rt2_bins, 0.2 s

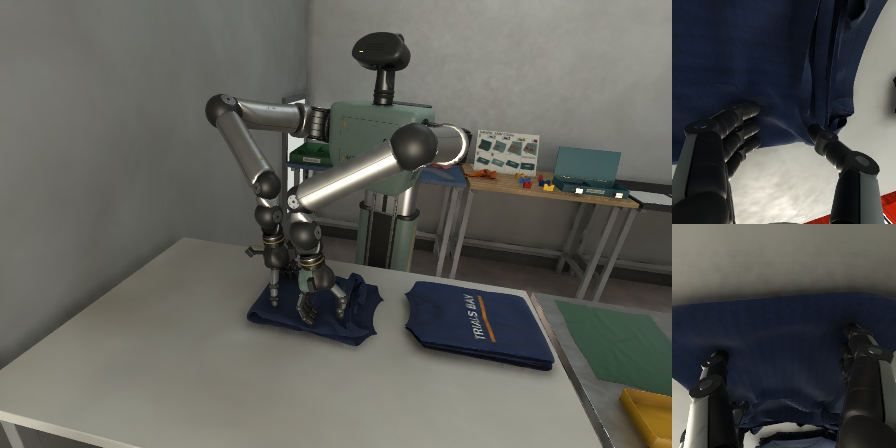R 459 -68 33, -8 15 -99, -93 -36 2, 126, tips 0 -75 145, 23 74 147, 0 74 147, -23 74 146. L 499 109 46, -10 25 -96, -34 90 27, 55, tips 0 37 145, 23 -36 147, 0 -36 147, -23 -36 147. Base. Camera 1154 507 645, -79 -46 -41, -53 84 6

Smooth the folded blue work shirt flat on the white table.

0 128 128 127 128 128 128 0 128 128 128 128 128 128 128 128 128 128 128 128 127 130 127 128 128 128 143 128 128 128 128 128 128 128 128 128 128 128 128 128 128 128
